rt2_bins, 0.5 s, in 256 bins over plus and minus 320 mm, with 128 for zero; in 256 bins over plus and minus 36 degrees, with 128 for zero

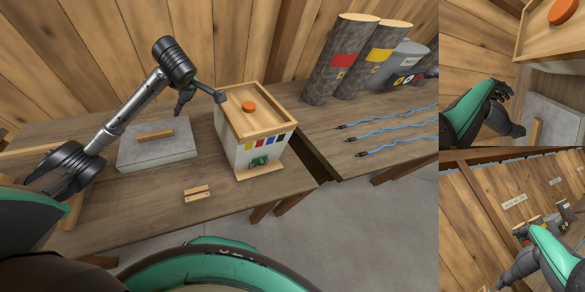R 446 -320 401, 65 74 -20, 75 -57 34, 96, tips 15 -12 123, 21 106 124, 4 106 125, -13 107 122, -28 104 102. L 492 204 208, 9 45 -89, -99 12 -3, 69, tips 15 1 125, 21 -84 126, 4 -82 125, -12 -81 122, -28 -88 109. Base. Head 10 47. Camera 109 13 495, 61 12 -78, 17 -99 -1

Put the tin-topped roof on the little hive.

0 128 128 128 128 128 128 0 128 128 128 128 128 128 128 128 128 128 128 128 128 128 128 120 166 110 107 133 228 128 128 123 128 128 131 128 128 129 128 128 129 128 128 130 128 128 128 128 128 128
